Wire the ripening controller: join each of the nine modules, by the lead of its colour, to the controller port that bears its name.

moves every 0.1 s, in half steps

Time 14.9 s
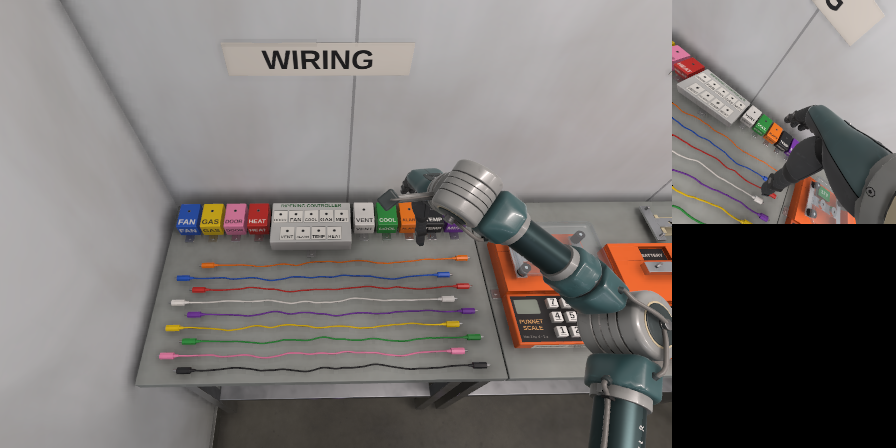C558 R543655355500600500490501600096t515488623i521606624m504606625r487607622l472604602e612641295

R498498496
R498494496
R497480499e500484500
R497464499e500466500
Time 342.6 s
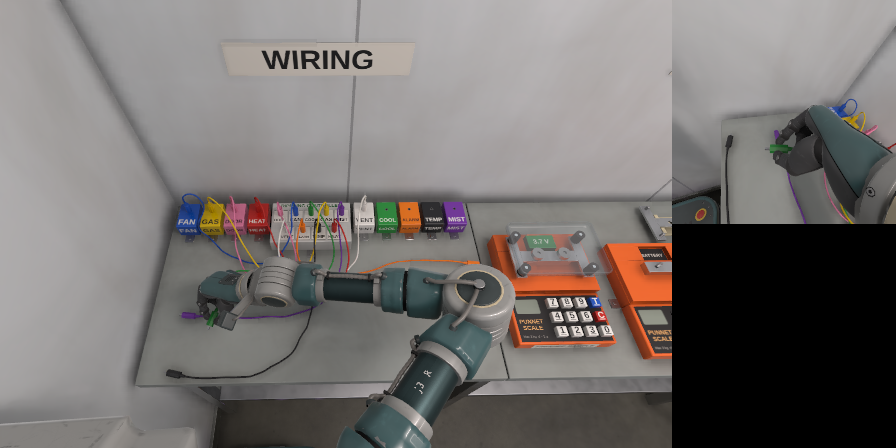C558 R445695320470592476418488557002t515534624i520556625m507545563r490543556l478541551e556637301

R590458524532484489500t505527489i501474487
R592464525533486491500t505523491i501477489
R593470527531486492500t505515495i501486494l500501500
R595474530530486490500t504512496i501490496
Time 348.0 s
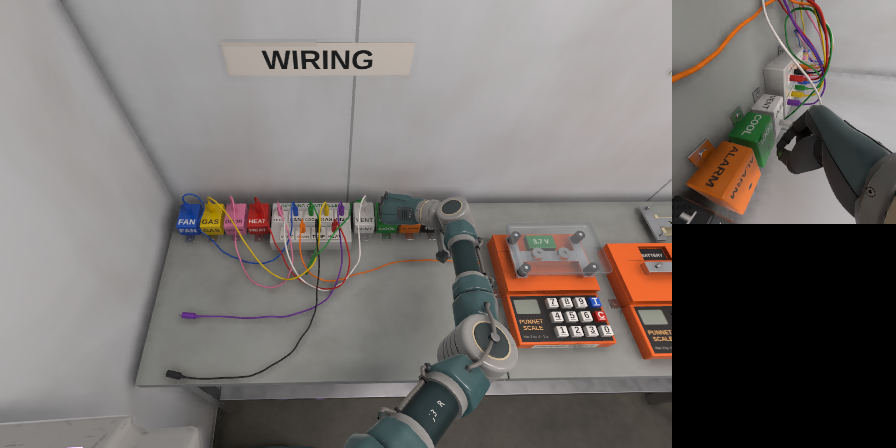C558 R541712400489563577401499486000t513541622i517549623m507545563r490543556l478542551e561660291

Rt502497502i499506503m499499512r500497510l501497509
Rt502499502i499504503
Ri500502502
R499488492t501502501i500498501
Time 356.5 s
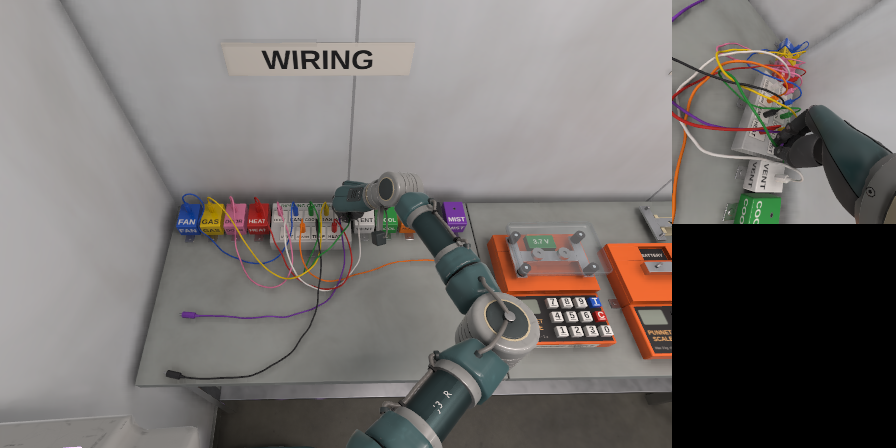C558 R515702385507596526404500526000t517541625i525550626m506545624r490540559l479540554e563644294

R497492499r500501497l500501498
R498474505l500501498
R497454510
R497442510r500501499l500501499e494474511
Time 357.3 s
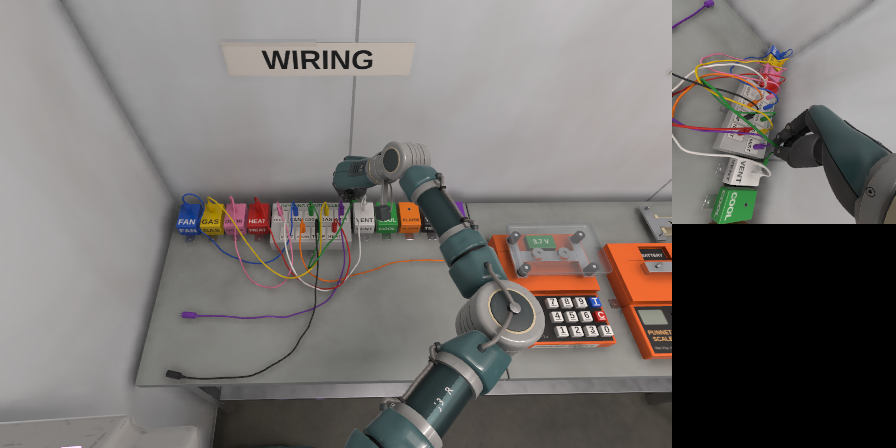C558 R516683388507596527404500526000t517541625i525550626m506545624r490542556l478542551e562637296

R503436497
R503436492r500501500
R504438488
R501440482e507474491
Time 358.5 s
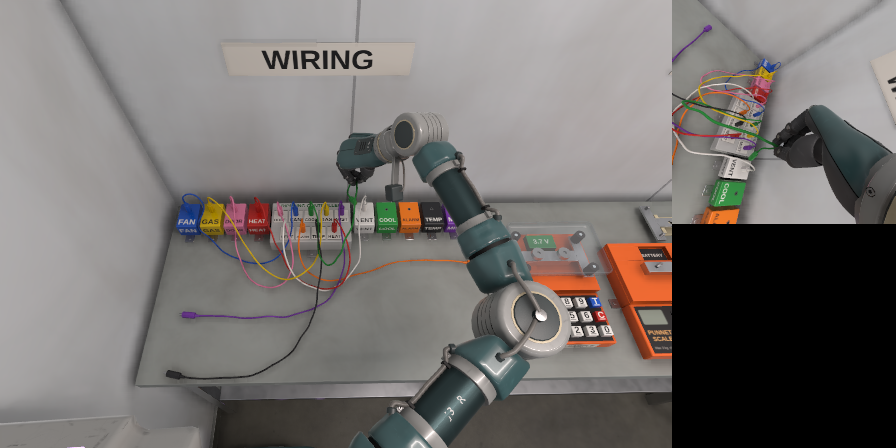C558 R517663383507596526404500526000t517541625i525550626m506545624r490543556l478542551e565628292

hold
R498500496
hold
hold
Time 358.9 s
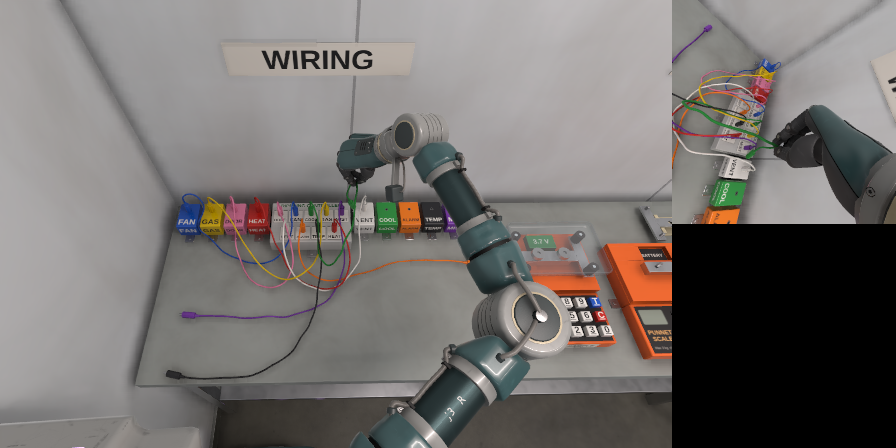C558 R517663383507596526404500526000t517541625i525550626m506545624r490543556l478542551e565628292

R497498497
hold
hold
hold
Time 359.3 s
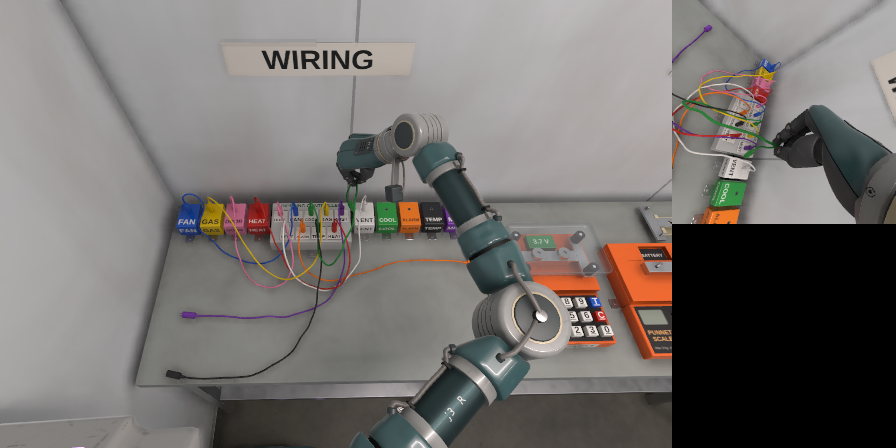C558 R517663383507596526404500526000t517541625i525550626m506545624r490543556l478542551e565628292

hold
hold
hold
hold
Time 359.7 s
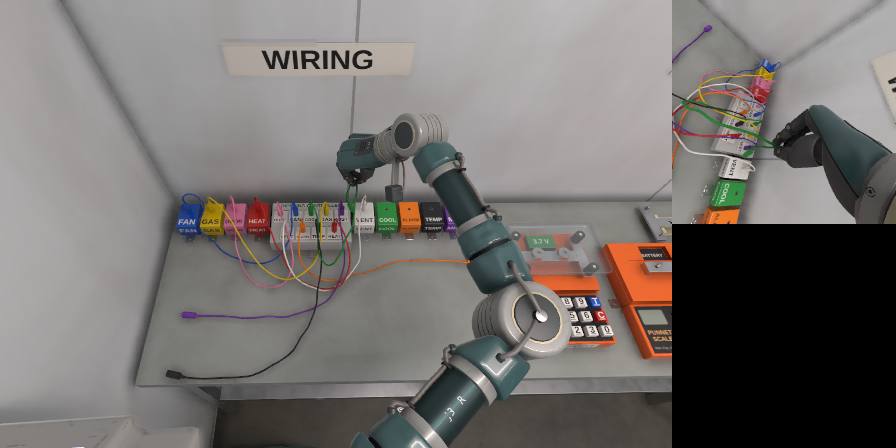C558 R517663383507596526404500526000t517541625i525550626m506545624r490543556l478542551e565628292

hold
hold
R497486488500514500500
R500472478500530500500
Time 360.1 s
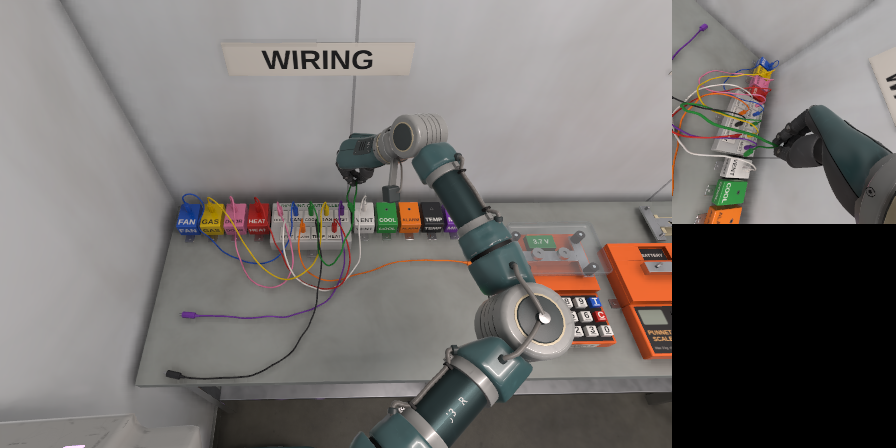C558 R517662382509596526406500533000t517541625i525550626m506545624r490543556l478542551e566628291

R506468467500540500500
R510474461500540500500
R517482456500540500500
R521488450500540500500
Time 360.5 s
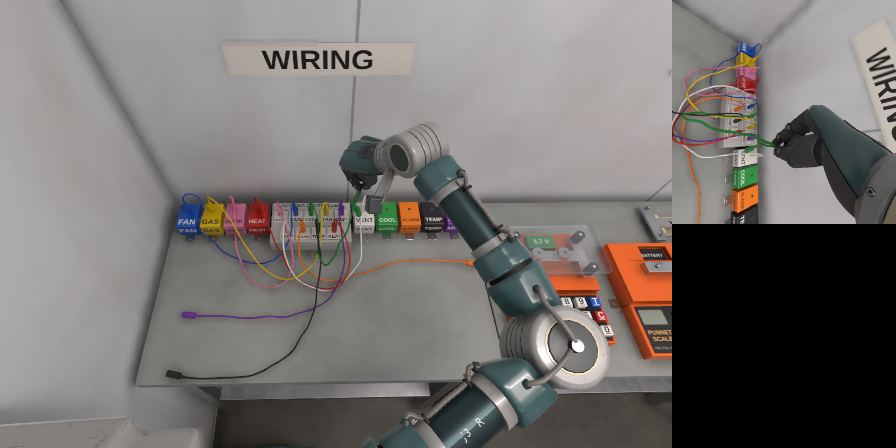C558 R521657374516596522419500559000t517541625i525550626m506545624r490543556l478542551e572625283

R527494446500540500500
R533498443500538500500
R540504445500536500500e527500446
R543508446500534500500
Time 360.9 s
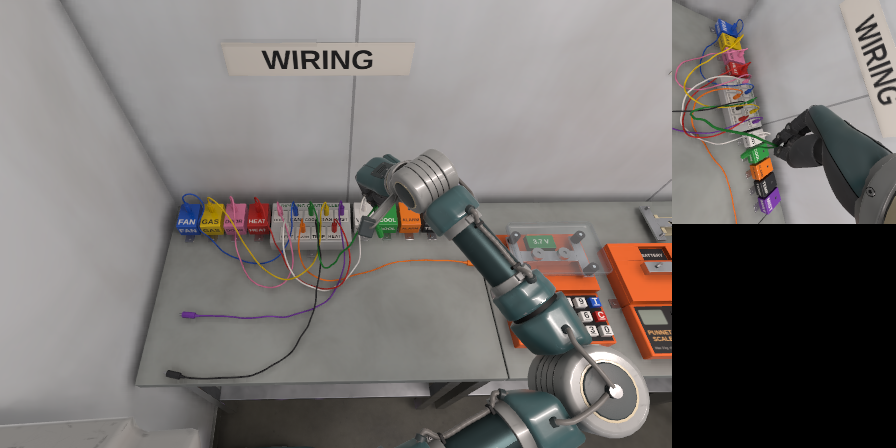C558 R529657362521596517438500578000t517541625i525550626m506545624r490543556l478542551e578625272

R543512448500534500500
R546516449498534501500
R549518450498532501500
R551522451499532498500
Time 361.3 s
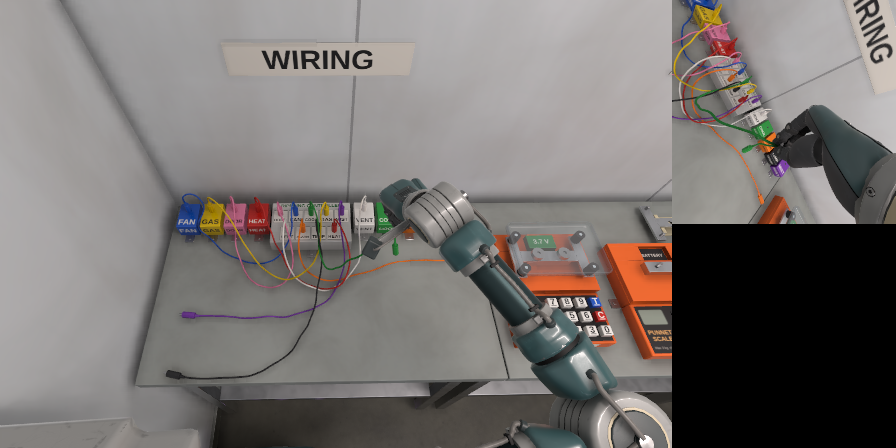C558 R539661351524596511458500591000t517541625i525550626m506545624r490543556l478542551e583627260

R551526455499530498500
R552528457500530500500
R551530460500530500500
R551534462499532498500
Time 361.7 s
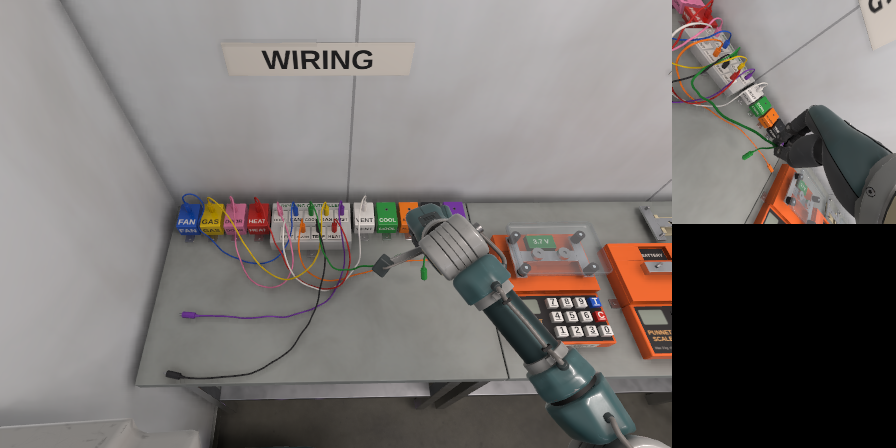C558 R550667343527596506480500598000t517541625i525550626m506544624r490543556l478542551e585630248

R551536466499532498500
R548542470500532500500
R542546472500532500500
R536548477500532500500
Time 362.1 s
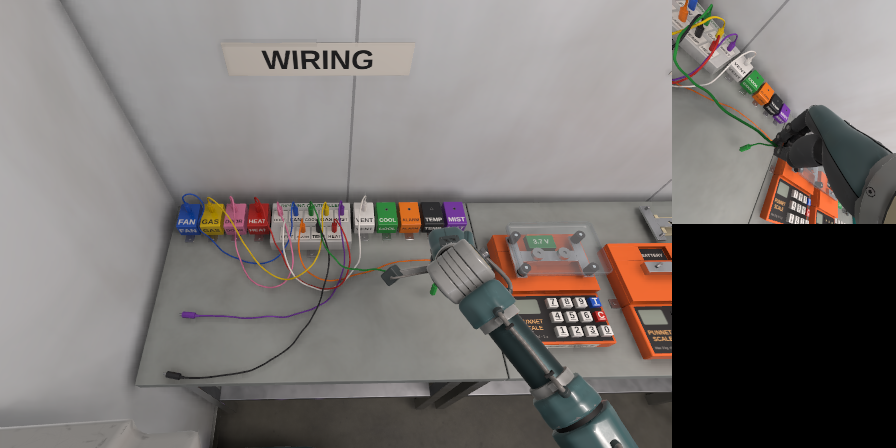C558 R560676336527596499503500600000t517541625i525550626m506544624r490543556l478542551e586632241

R525540483499528498500
R514532488499520498500
R506518493500510500500
R500506496500504500500
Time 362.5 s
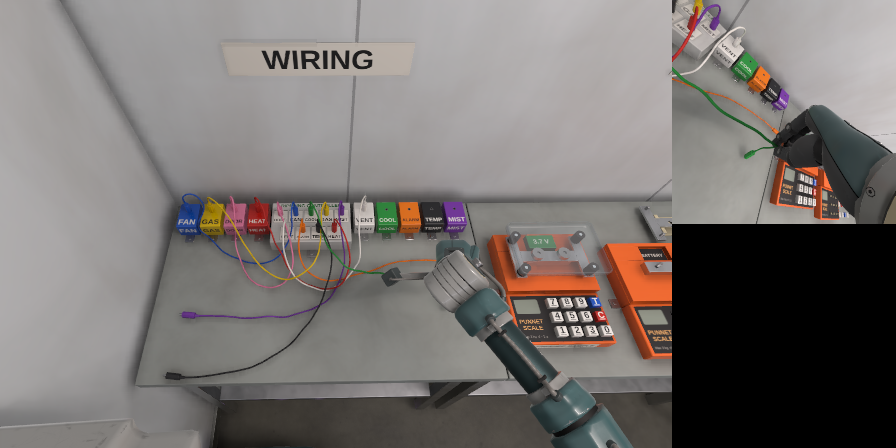C558 R563682334527596495516500599000t517541625i525550626m506544624r490543556l478542551e586633240

R499498498
hold
hold
hold
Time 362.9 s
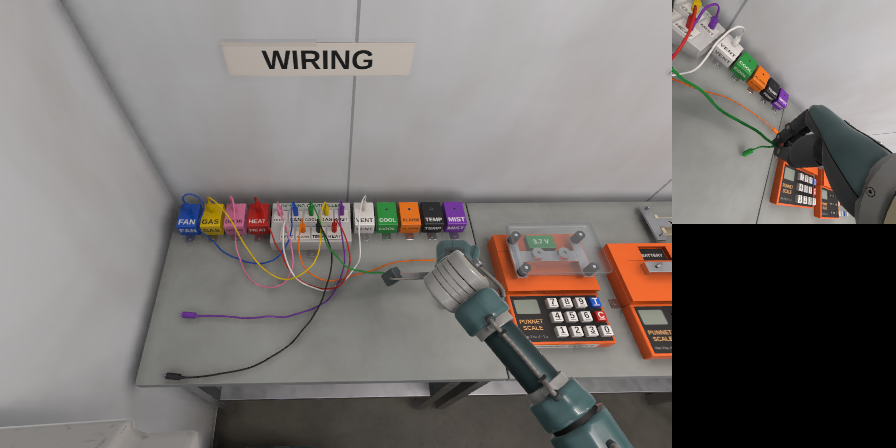C558 R564682334527596495516500599000t517541625i525550626m506544624r490543556l478542551e586633240

hold
hold
hold
hold
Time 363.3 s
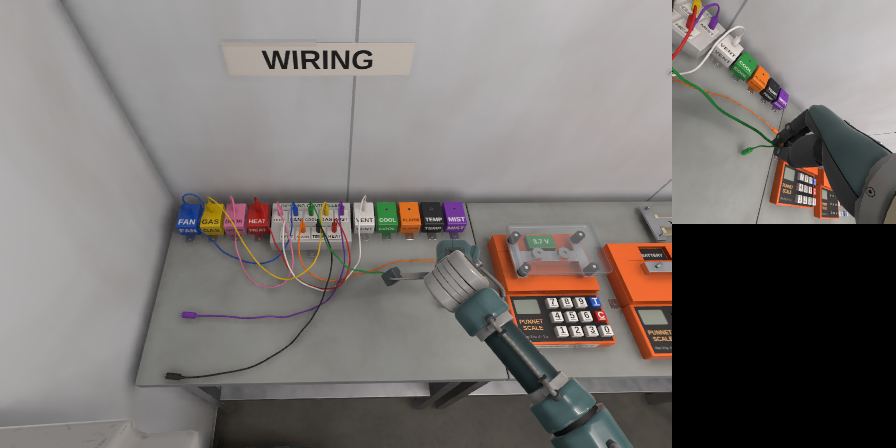C558 R564682334527596495516500599000t517541625i525550626m506544624r490543556l478542551e586633240

hold
hold
hold
R512504497
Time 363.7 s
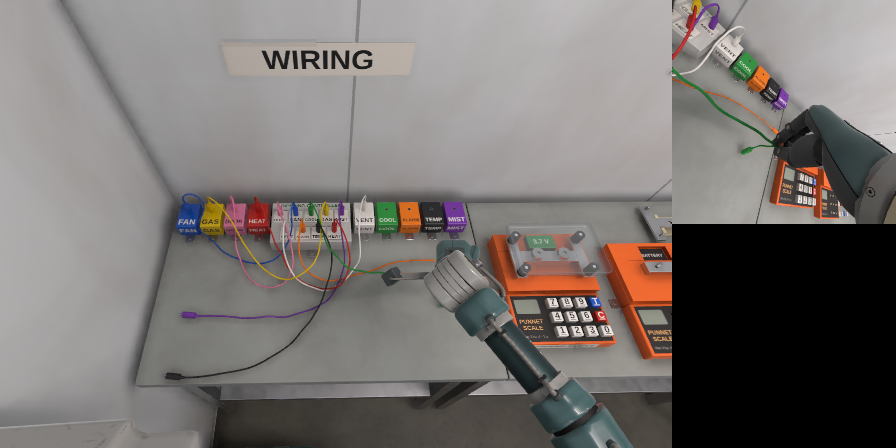C558 R564682334527596495516500599000t517541625i525550626m506544624r490543556l478542551e586633240

R525514498
R519528499
R497540499
R475542502
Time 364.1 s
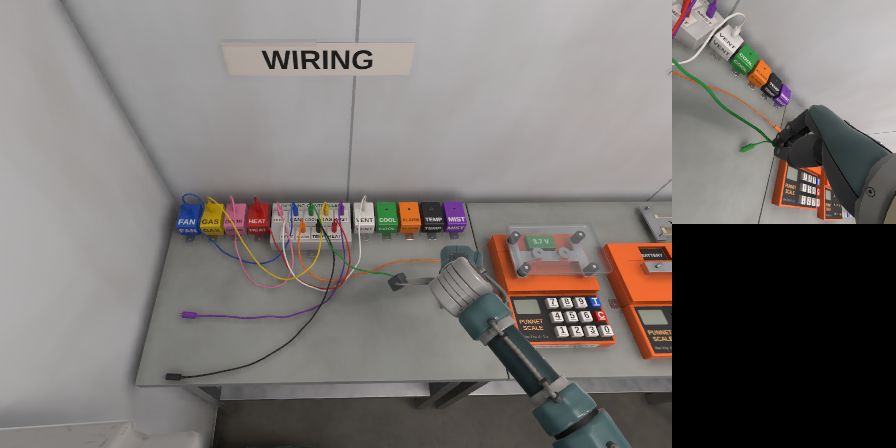C558 R566689334527596495516500599000t517541625i525550626m506544624r490543556l478542551e586633239

R462536503
R456532503
R453532502
R453532502
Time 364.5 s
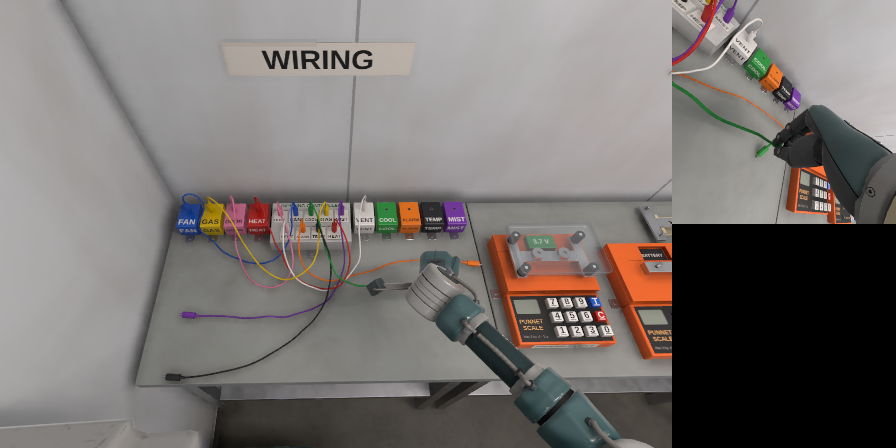C558 R557696335527596495516500599000t517541625i525550626m506544624r490543556l478542551e586633245

R453532502
R454532504
R454532504e494502539
R456532503e493500542
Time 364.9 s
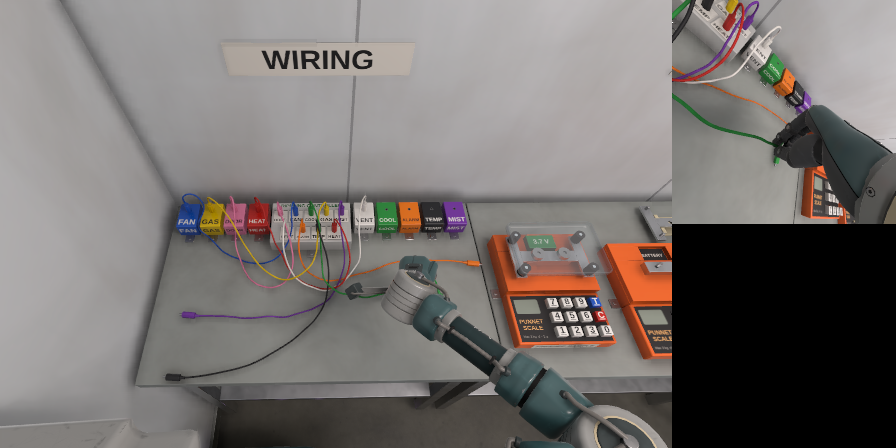C558 R548703336527596495516500599000t517541625i525550626m506544624r490543556l478542551e584635253

R458534502
R460536501
R460540501
R462540503
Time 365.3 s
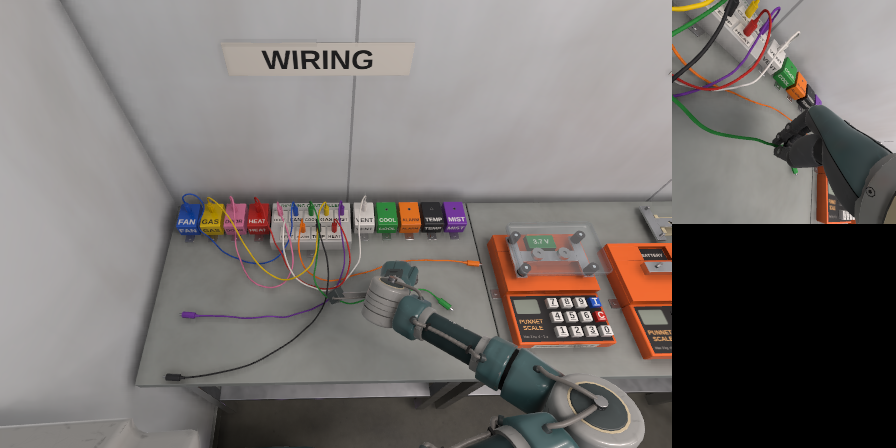C558 R540712337527596495516501599000t517541625i525550626m506544624r490543556l478542551e582636262

R467542503
R473542502
R479540502
R485534500
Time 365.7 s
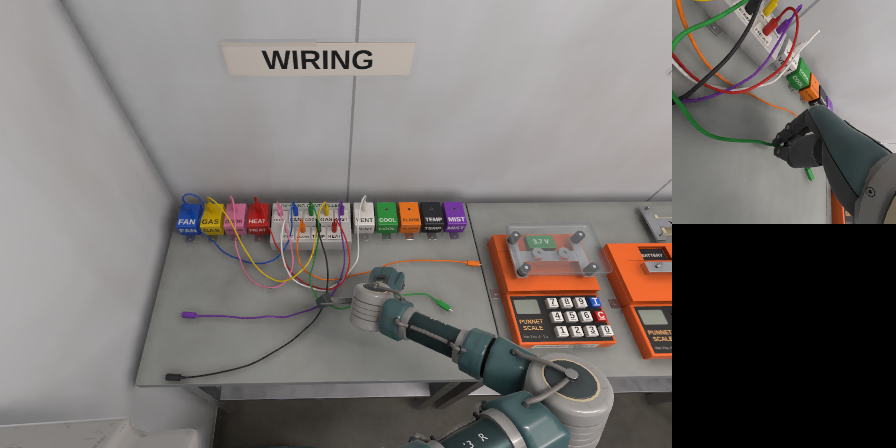C558 R535720338527596495516501599000t517541625i525550626m506544624r490543556l478542551e579640270

R491526499
R493512499
hold
hold
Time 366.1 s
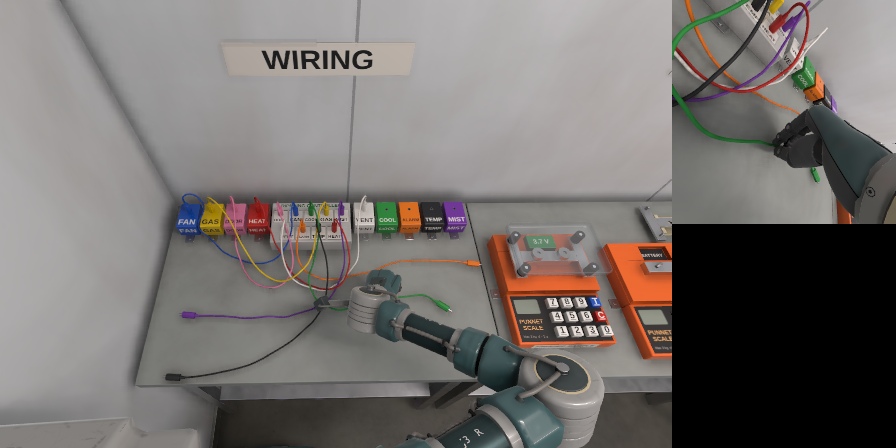C558 R534723338527596495516501599000t517541625i525550626m506544624r490543556l478542551e578641272

hold
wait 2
R500498500
hold
hold
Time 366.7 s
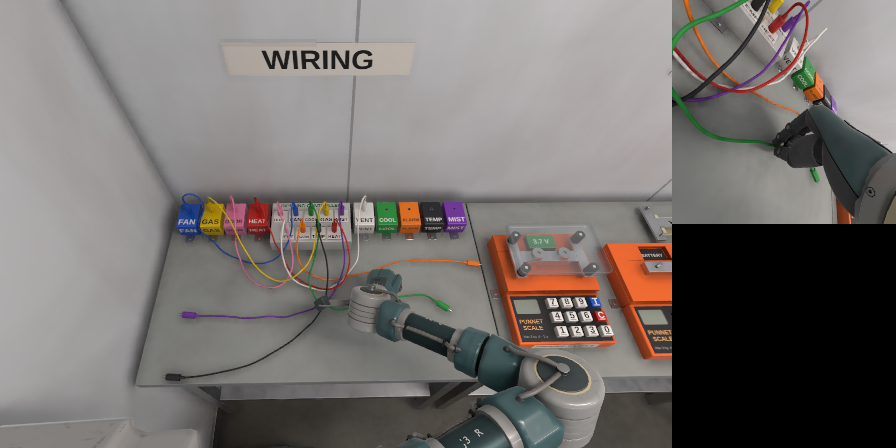C558 R534723339527596495516500599000t517541625i525550626m506544624r490543556l478542551e578641271

hold
Rt500513495i497494498m500499499
Rt499499498i499506500m501511501r500498504l500500502
Rt499484500i499518501m501521502r500496506l501498503
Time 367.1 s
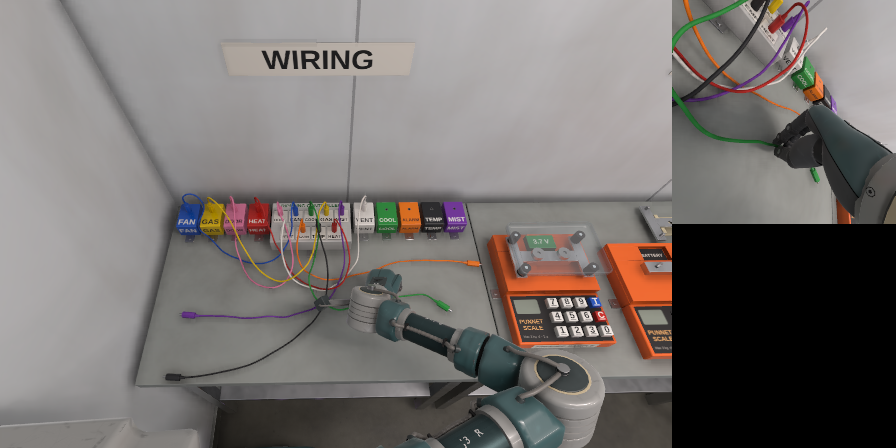C558 R534723339527596495516500599000t516541624i524551626m506547624r490542557l478542551e578641271

Rt499478500i501523500m501522501r500499505l501497507
Ri499520498m499524500r500500503
Ri498513497m499519499r500500502
Ri498508498m498514500r500500502l500500502
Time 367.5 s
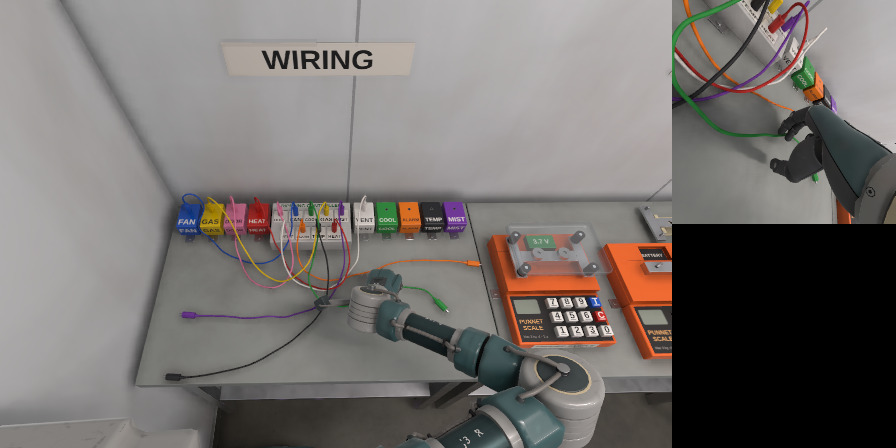C558 R534723339527596495516500599041t515520624i524577625m506575624r490540563l479539558e578641271

Rm499509500r500500502
Ri499499500m500504501r500500502
Ri500496500m500501501r500500502
Ri500495500m500499501
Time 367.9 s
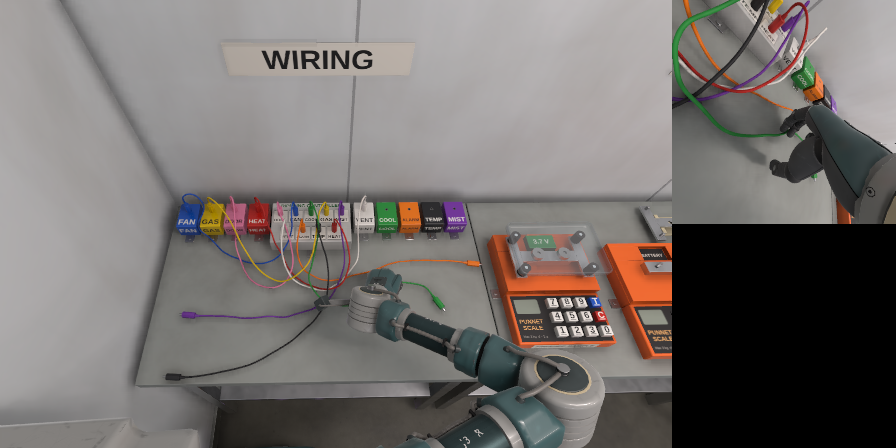C558 R534723339527596495516500599047t515519624i523581624m505581624r490540565l478539559e578641271

Ri500494501m501498501
Ri500494501m501498501
Ri500494501m501498501
R499488498i500495500
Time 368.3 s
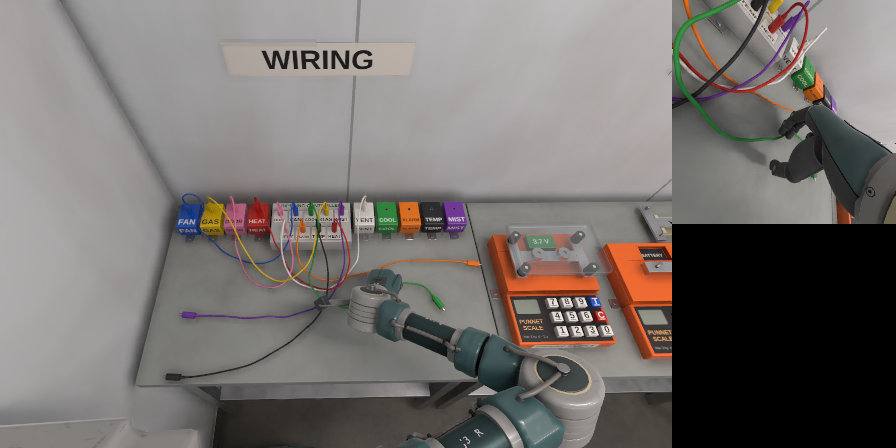C558 R534723339527596495516501599042t515519624i523576625m506577625r490540566l478539559e578641271

R499468498i500496500m500499500
R506450500498504494500e503480497
R519444503493512483500i500497500e495476515
R530452505490520476500
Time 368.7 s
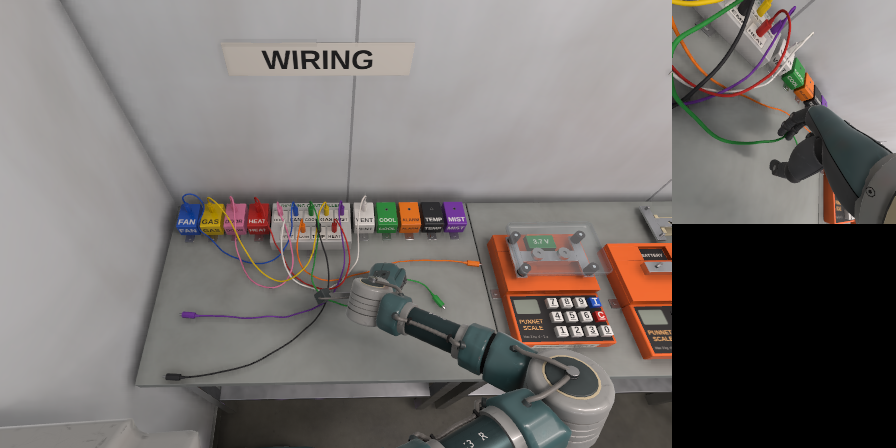C558 R537714339532595492520502598040t515519624i524573626m506575625r490540566l478539559e578638272

R539466506489522472500
R548480506488522470500i500499500
R552486505488522470500i500500499
R552492505488522470500m501500501
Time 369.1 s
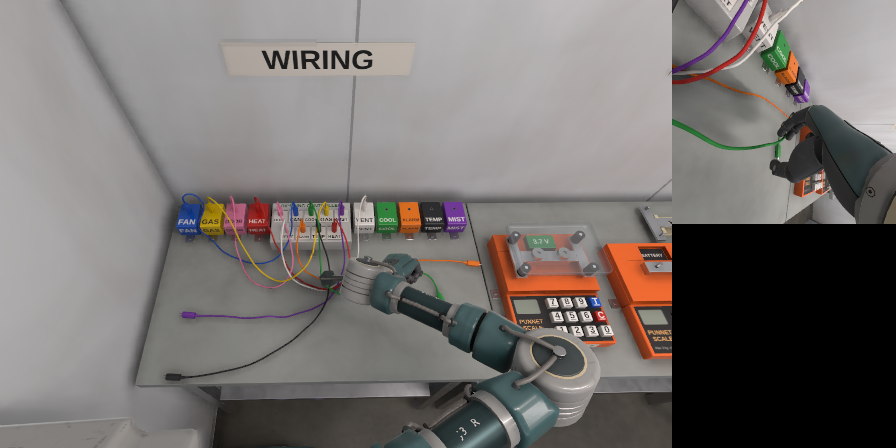C558 R547709340548585478536504593039t515519624i524572625m506575625r490540566l478539559e575637278

R552496505490522470500i500501500
R549500504488522470500i500502500
R545500503488522470500
R536504503489520472500i500502500m500499499
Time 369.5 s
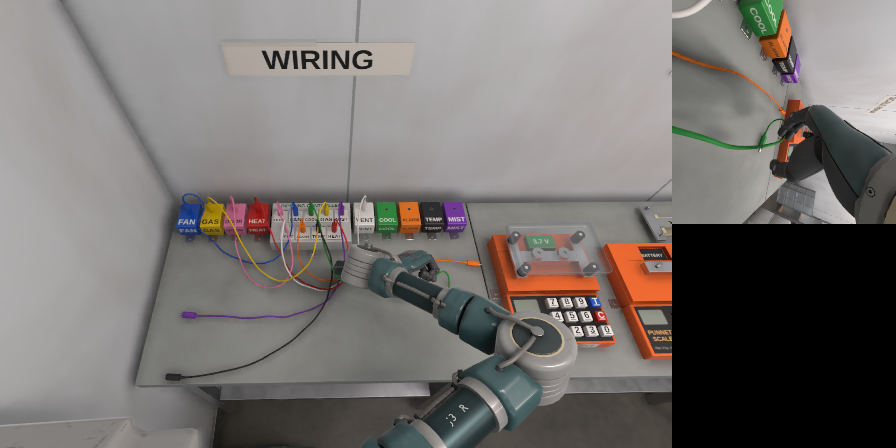C558 R559708340559571462551503586040t515519624i524573625m507575626r490540566l478539559e571638285

R525510503492516475500
R515510500495510483500i500501501m499499499
hold
R499500498499502498500
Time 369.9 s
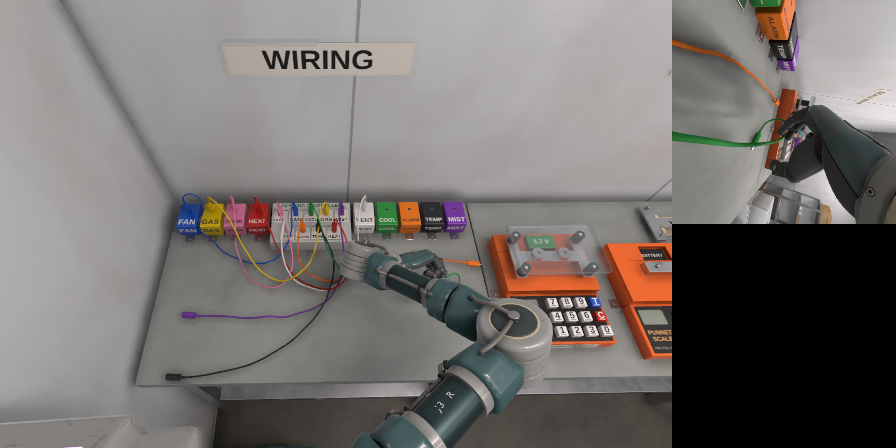C558 R563710341564561454558500581040t515519624i524575626m506574625r490540566l478539559e567640289

hold
hold
R490500497504494509500
R481500495507486517500e516488481
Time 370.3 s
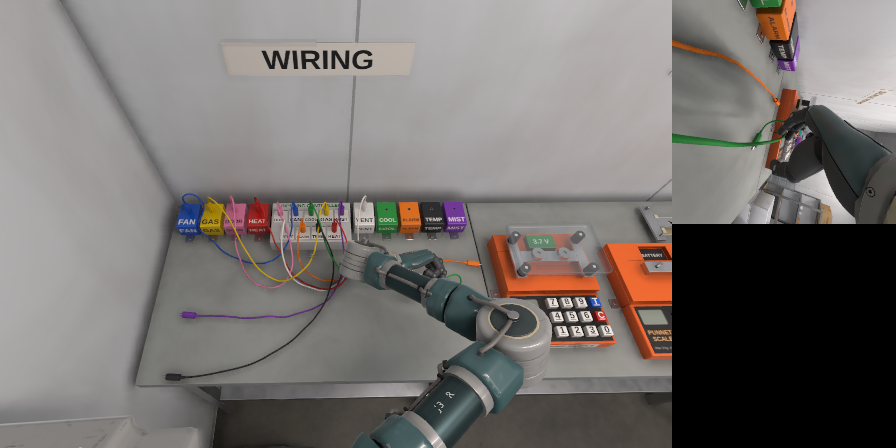C558 R562710341563563455557501582040t515519624i524575626m506574625r490540566l478539559e568640289

R471502492509482522500
R460504493511480526500
R451506492512478530500
R447508492512478530500
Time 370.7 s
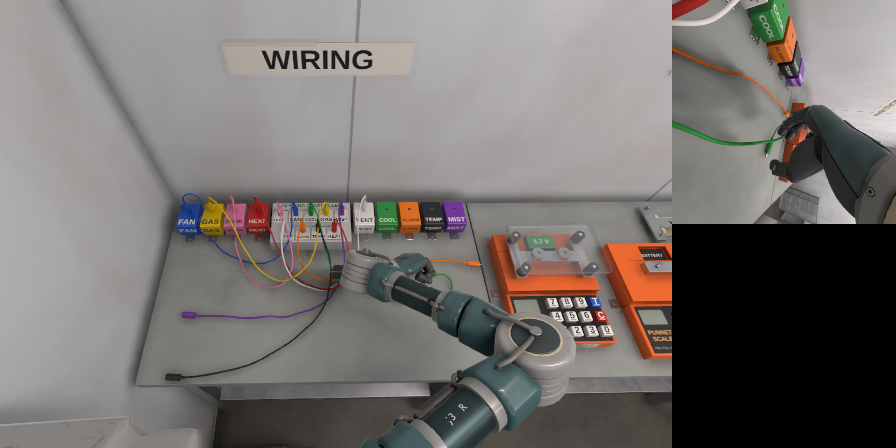C558 R554712340556577469545504589040t515519624i524575626m506574625r490540566l478539559e572638283

R445512492511478528500
R445514492511478528500
R445518492512478530500
R448522489512480530500
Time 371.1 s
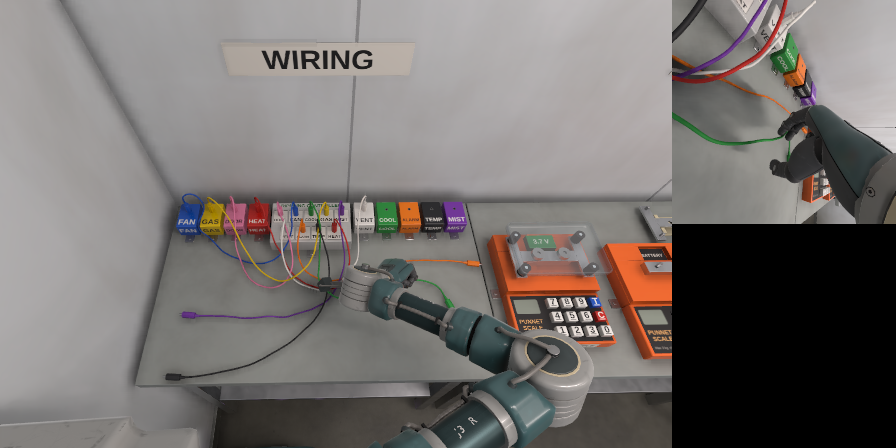C558 R542715339542589484529504596040t515519624i524575626m506574625r490540566l478539559e576639277

R445528486512480530500
R443532482511480526500e509504481
R462522485507488517500
hold
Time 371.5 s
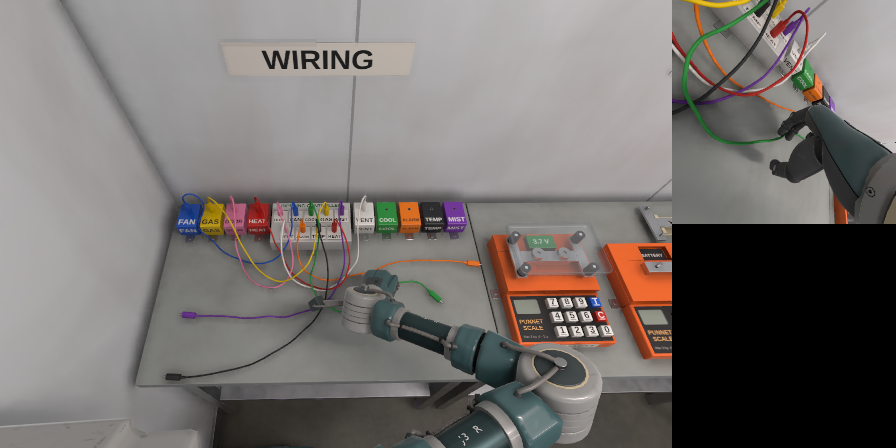C558 R532721337528596495516501599040t515519624i524575626m506574625r490540566l478539559e577640273

hold
hold
Rt500499500i500501500
Rt500493501i498509501m500492497
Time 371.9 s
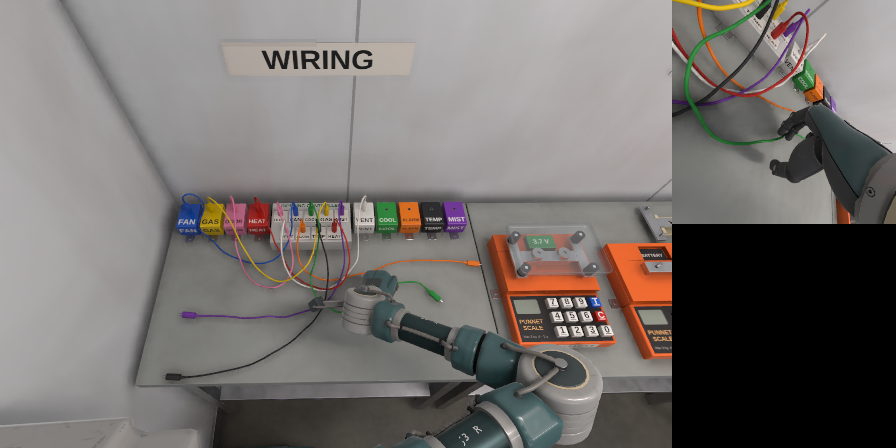C558 R532721337527596495516501599041t515519624i524575626m506574625r490540566l478539559e578640273

Rt500482501i495520501m499478480
Rt500474499i494526498m500471461
Rt500477498i493520497m501481457
Rt500486498i496511497m501494473
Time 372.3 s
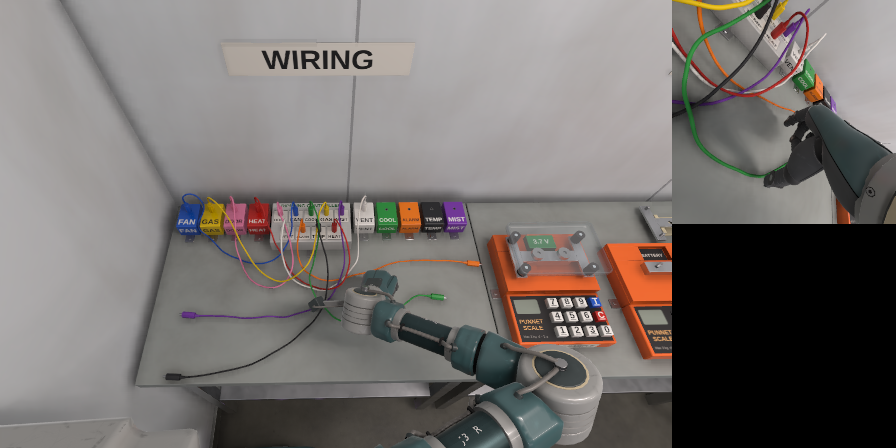C558 R532721337527596495516501599064t515494624i517602625m506544586r490540566l478539559e578640273

Rm500499489
Rm500499496
hold
Rm500500499
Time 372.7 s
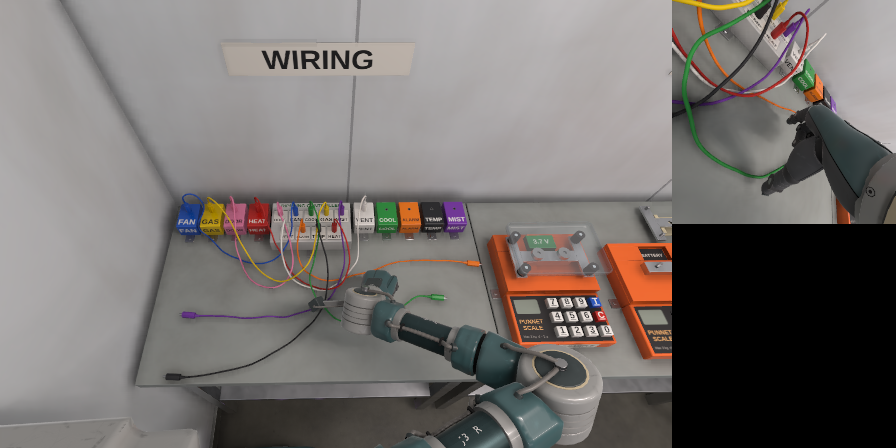C558 R532721337527596495516501599071t515488623i515606624m506543574r490540566l478539559e578640273

hold
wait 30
R508484499t500508502i499491502
R518470501500498496500t500514502i499485502
R530464505498498484500t500515501i500484501
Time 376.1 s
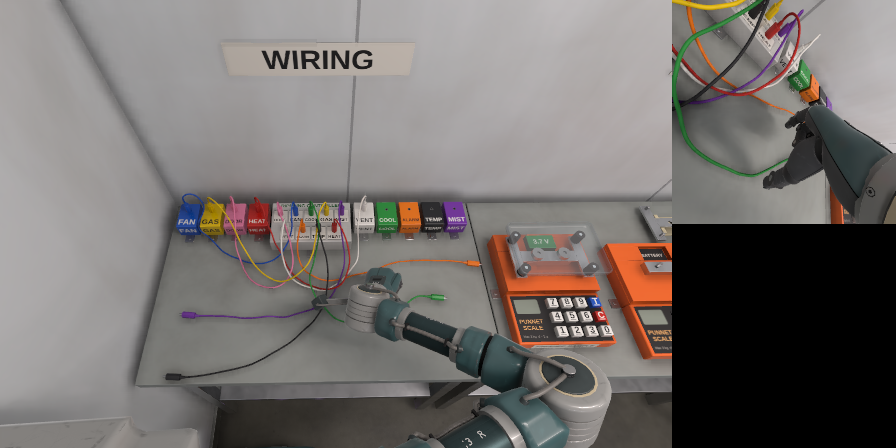C558 R534718337529595495516500599055t515499625i515593626m506543574r490540566l478539559e579639271

R537466506497498471500t500510500i500489500
R538476508497496467500t500508499i500490500
R538486508496496465500t500510500i500488500
R537492506496496465500t500511500i500489500
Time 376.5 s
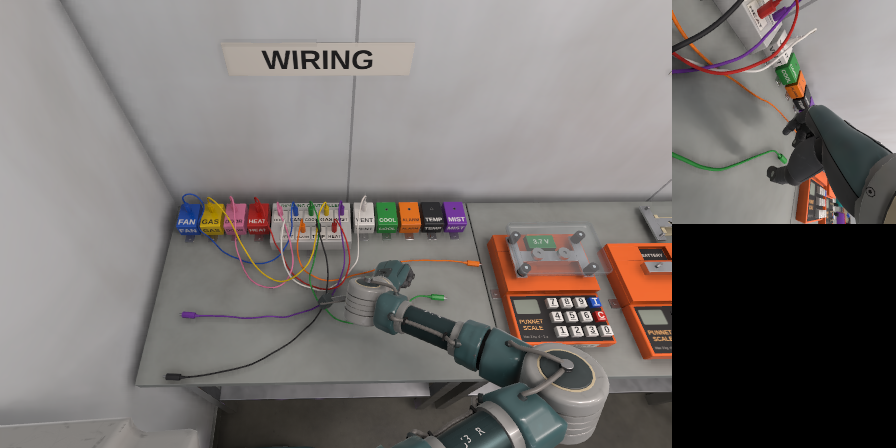C558 R544713339551586493513500599035t515511625i515579626m506543574r490540566l478539559e578638273

R537498506496496465500t500511500i500488500
R536504505495496466500t500509500i500489500
R538508504495498466500t500509500i500494500
R538516504497498467500t500499500e491506519
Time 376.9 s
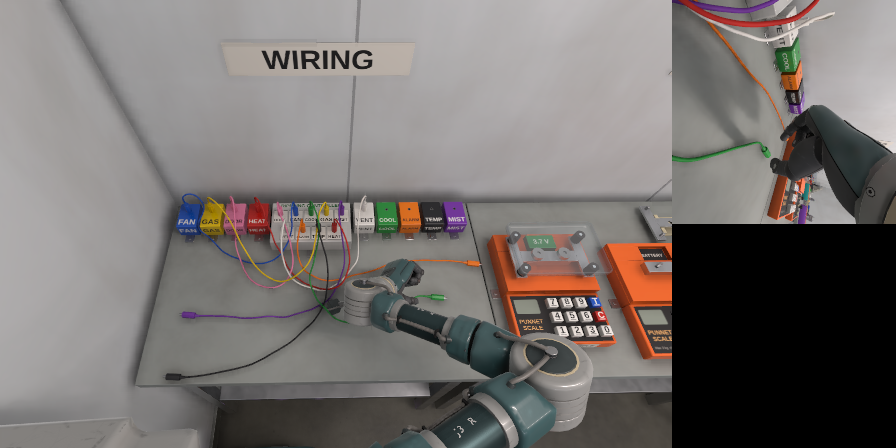C558 R553714341571570492511501599018t515522625i515568626m506543574r490540566l478539559e576640277

R536524503498496473500t501514496i502483495m500500499r500500499l501500499e490506517
R528524499499498481500t500502500i500498500m501500500r500499500l501500500
R520520496t500503500m500500501
R509512496t501508498i501495498m500500499r500500499
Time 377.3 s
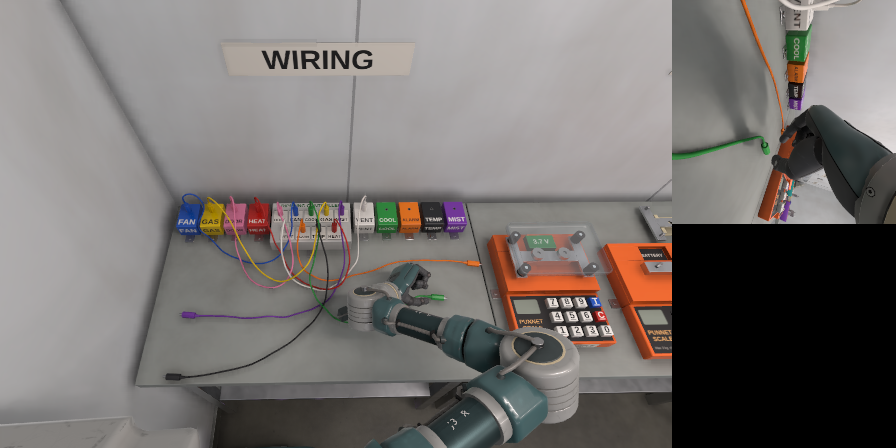C558 R559718341578562492510501600012t515527624i515564625m506543575r490540566l479539559e574641279

Rt500501500i500503500m499500500r500501500
hold
Rm500500501r500500501
R500500500
